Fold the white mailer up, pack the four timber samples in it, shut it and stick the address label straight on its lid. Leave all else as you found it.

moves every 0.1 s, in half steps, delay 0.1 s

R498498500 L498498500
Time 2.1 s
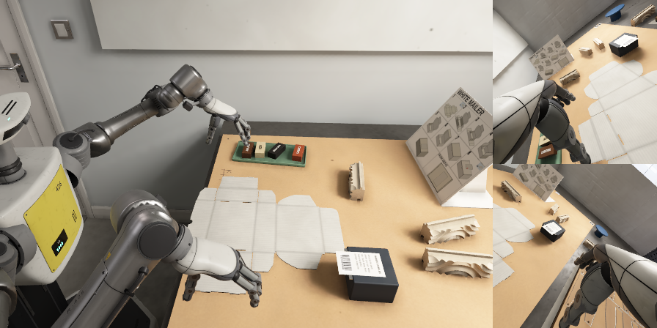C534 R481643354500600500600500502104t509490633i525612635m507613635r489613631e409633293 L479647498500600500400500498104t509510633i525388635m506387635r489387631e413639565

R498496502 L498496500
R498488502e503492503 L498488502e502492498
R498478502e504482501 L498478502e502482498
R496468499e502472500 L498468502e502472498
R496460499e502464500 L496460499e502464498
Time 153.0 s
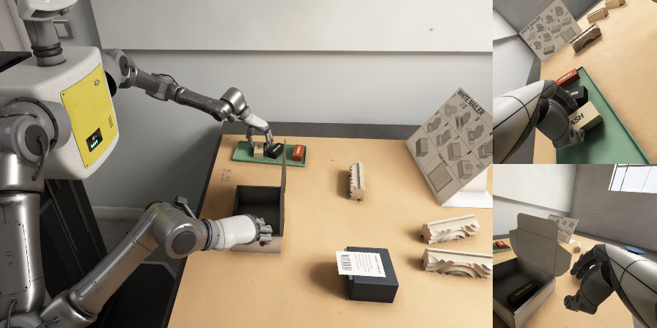C534 R494660405519585548596473510043t514522634i525580636m507580635r489581631e388662343 L507694566500600500401500512033t514475634i525425635m506426635r489426632e402642607

L498448498t501480495i499511498
L497426492500504500500t501480495
L498418478500512500500t501480495
L495432448500528500500t501480495m500506498
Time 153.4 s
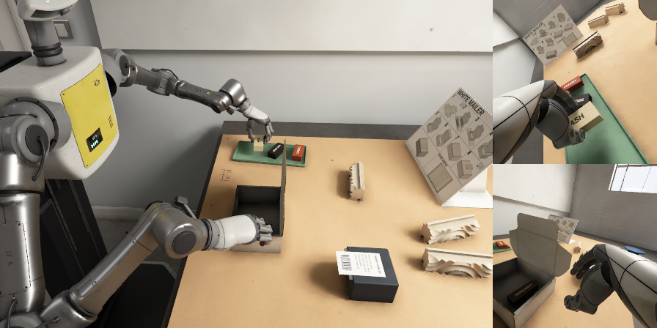C534 R494660405519585548596473510043t514522634i525580636m507580635r489581631e388662343 L507681564500600500401500515033t514475634i525426635m507426635r489426632e404635610

L493452418500542500500t501480495
L491472400500550500500t501480495
L493482396500554500500t501480495
L492486392498556500500t501480495
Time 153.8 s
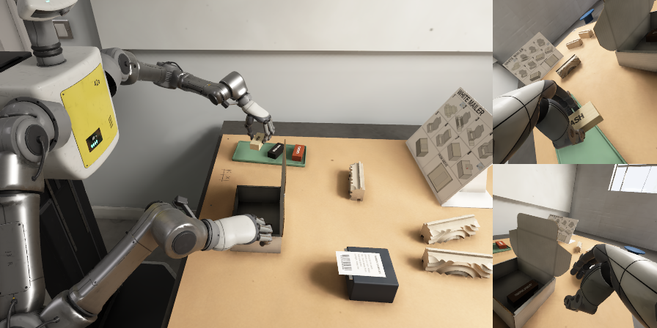C534 R494660405519585548596473510043t514522634i525580636m507580635r489581631e388662343 L506674545500600501412500547033t514475634i525426635m507426635r489426632e413630610

L490484392498556500500t501480495
L490484392498558500500t501480495
L490486392498556500500t501480495
L492488390498554500500t501480495e578512453
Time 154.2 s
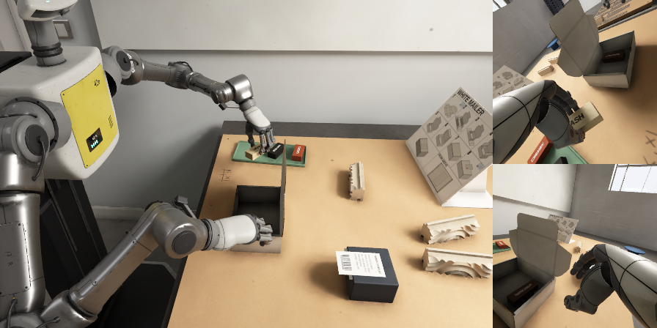C534 R494660405519586548596473510043t514522634i525580636m507580635r489581631e388662343 L504672523500600501438500578033t514475634i525426635m507426635r489426632e427630604

L494488390498552500500t501480495e579518443
L496492390498548502500t501480495
L496496392498544500500t501480495
L498498392498542500500t501480495
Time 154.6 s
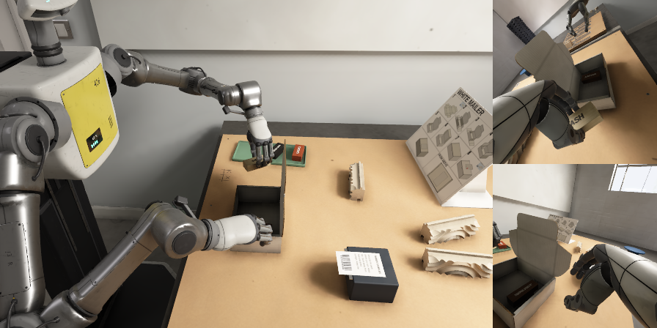C534 R494660405519586548596473510043t514522634i525580636m507580635r489581631e388662343 L503671500500600500469500595033t514475634i525426635m507426635r489426632e444633592

L498500394500540500500t501480495
L500500394500538500500t501480495
L501506398498536500500t501480495
L500526414498530500500t501480495
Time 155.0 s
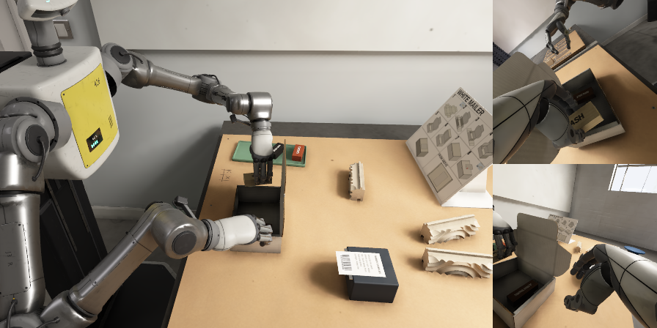C534 R494660404519585548596473510043t514522634i525580636m507580635r489581631e388662343 L504672478500600500497500600033t514475634i525426635m507426635r489426632e458635574

L498550436500522498500t501480495
L497566466500512498500t501480495
L497572490t501480495
L498566502498500500500t501480495
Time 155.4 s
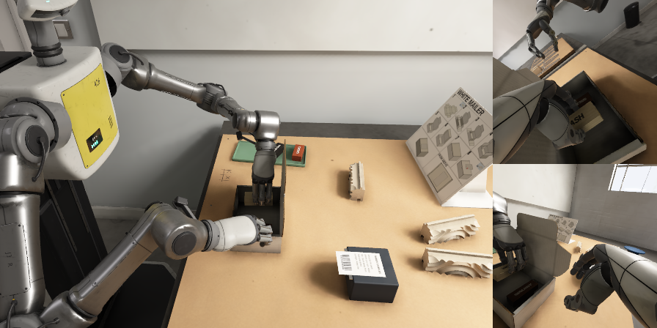C534 R494660404519585548596473510043t514522634i525580636m507580635r489581631e388662343 L504685468500600501508499600033t514475634i525426635m507426635r489426632e460640565

L498556504t501480495
L498542502t501480495
L498532500500500498500t501480495
L498514500t501480495
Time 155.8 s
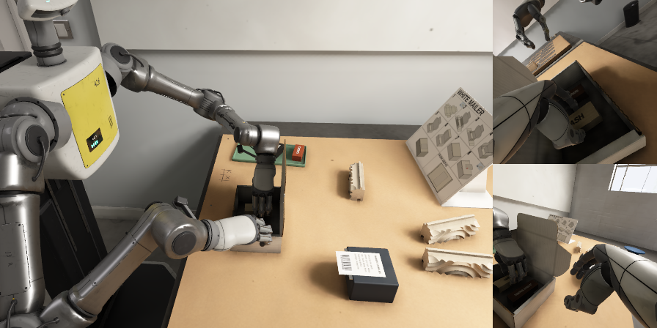C534 R494660404519585548596473510043t514522634i525580636m507580635r489581631e388662343 L504695468500600500508500600033t514475634i525426635m507426635r489426632e458645564

Lt501480495r500504499
L498498502t501480495
Lt501480495
Lt501480495
Lt501480495
L498498502t501480495
L496498504t501480495
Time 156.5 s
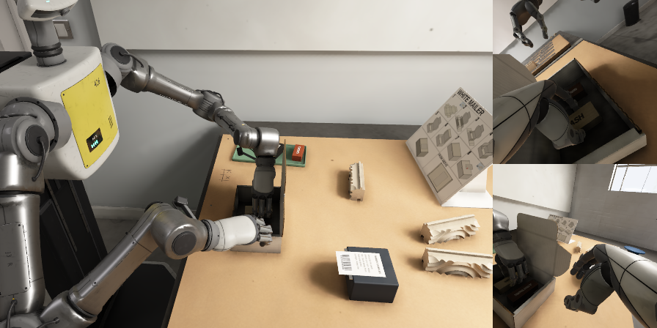C534 R494660404519585548596473510043t514522634i525580636m507580635r489581631e388662343 L504695469500600500508500600033t514475634i525426635m507426635r489426632e457645564

Lt501480495
L498498502t501480495
Lt501480495
Lt501480495
Lt500490498i500505499m500503499r500502499
Lt500499500i500501500m500501500r500501500
Lt500501500i500499500m500499500r500499500
hold
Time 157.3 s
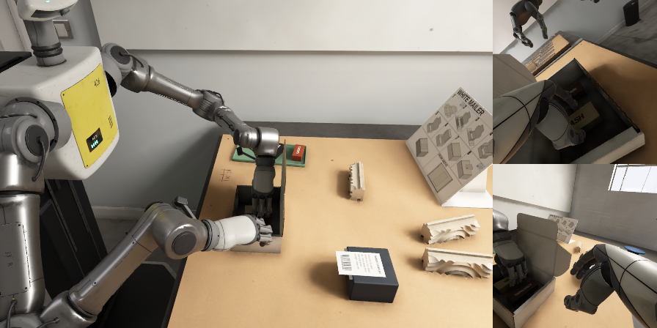C534 R494660404519585548596473510043t514522634i525580636m507580635r489581631e388662343 L504695469500600500508500600036t514477634i525425636m507425636r489426632e457645564

Lt500500499i500499500m500499500r500498500
Li500499500m500498500
Lt499504500i500495500m500495500r500495500
Lt499508500i500491500m500491500r500490500
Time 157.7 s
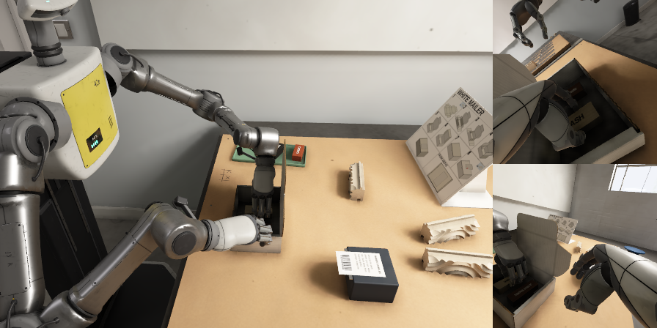C534 R494660404519585548596473510043t514522634i525580636m507580635r489581631e388662343 L504695469500600500508500600040t514478633i525422636m507422636r489423632e457645564

Li500492500m500492500r500491500
Lt499503500
hold
hold
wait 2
